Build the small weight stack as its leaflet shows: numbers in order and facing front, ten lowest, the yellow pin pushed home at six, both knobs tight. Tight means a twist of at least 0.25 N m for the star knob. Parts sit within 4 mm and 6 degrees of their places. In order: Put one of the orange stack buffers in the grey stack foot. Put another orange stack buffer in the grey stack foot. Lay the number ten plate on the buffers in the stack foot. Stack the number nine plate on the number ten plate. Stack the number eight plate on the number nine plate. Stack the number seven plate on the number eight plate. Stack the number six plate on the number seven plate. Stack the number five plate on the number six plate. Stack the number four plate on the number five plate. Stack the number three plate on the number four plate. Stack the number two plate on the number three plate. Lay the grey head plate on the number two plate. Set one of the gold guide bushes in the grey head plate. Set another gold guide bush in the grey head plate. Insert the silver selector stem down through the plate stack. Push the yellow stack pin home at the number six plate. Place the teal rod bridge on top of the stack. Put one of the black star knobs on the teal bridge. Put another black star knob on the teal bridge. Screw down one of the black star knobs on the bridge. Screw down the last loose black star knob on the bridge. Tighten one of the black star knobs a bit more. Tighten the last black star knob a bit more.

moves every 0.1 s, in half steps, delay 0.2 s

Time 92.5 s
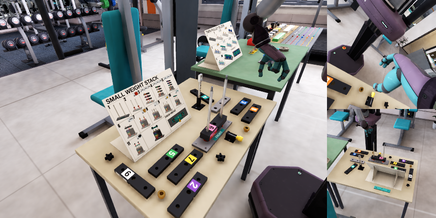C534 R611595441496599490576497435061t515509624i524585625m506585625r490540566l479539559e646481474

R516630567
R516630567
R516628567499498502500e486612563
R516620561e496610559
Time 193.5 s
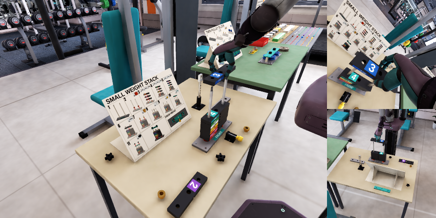C534 R553577428504599510424496564040t516519625i524574625m507574625r490543556l478542551e627457394

hold
Rt503542483
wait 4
R504494499
hold
hold
hold
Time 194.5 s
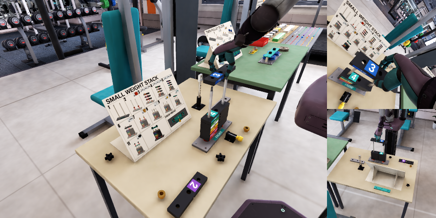C534 R553577428504599510424496564040t516520624i524574625m507574625r490543556l478542551e627457394

R504500499
R504504499499498502500
R506514500498498501500
R506520502497498503500
R504526501
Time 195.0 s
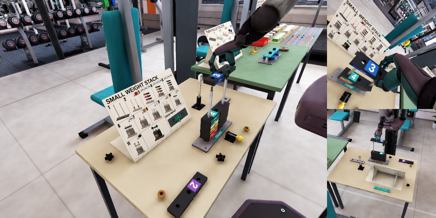C534 R553578428503599510423496564040t516520624i524574625m507574625r490543556l478542551e628458396

R502528499
R503528497
R503526497
R502528499
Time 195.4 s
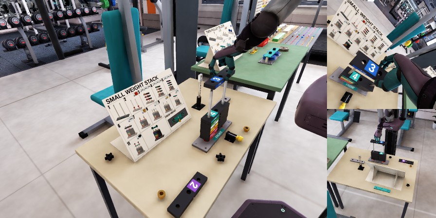C534 R553584429502600509423496564040t516520624i524574625m507574625r490543556l478542551e628463406

R502532499t502541484
R501546498
R502564499
R502586499e483604603
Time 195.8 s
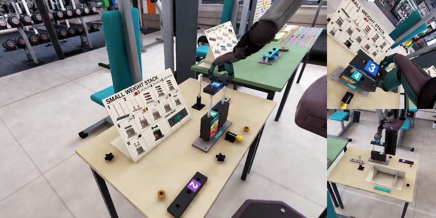C534 R553589428502600509423496563040t516520624i524574625m507574625r490543556l478542551e628467412

R504602499e481622609
R504606499e480628598
R502598499
R502576499
